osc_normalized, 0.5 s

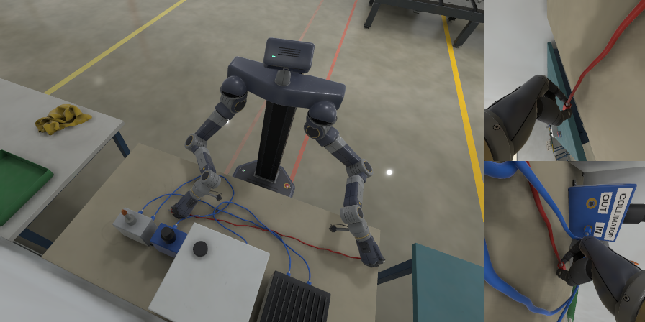R 619 -265 13, 14 -73 -67, 98 18 1, 3, tips 15 33 124, 16 59 125, 7 44 64, -10 41 57, -21 40 52. L 500 599 38, -17 72 -67, -97 -23 0, 5, tips 15 -32 124, 16 -59 126, 7 -45 63, -11 -43 56, -22 -42 51. Base. Camera 945 148 1058, -55 -19 -81, -37 93 4

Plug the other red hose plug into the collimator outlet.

[-0.031, 0.024, 0.197, -0.004, 0.015, 0.081, 1.00, -0.017, -0.092, 0.055, -0.023, 0.090, 0.058, 0.000, 0.000, 0.000, -0.005, 0.009, -0.007, 0.000, 0.000, 0.000, -0.054, -0.006, 0.391, -0.031, -0.001, -0.079, 1.00, 0.000, 0.000, 0.000, 0.000, 0.000, 0.000, 0.000, 0.000, 0.000, 0.000, 0.000, 0.000, 0.000, 0.000, 0.000, 0.000, 0.000, 0.000]
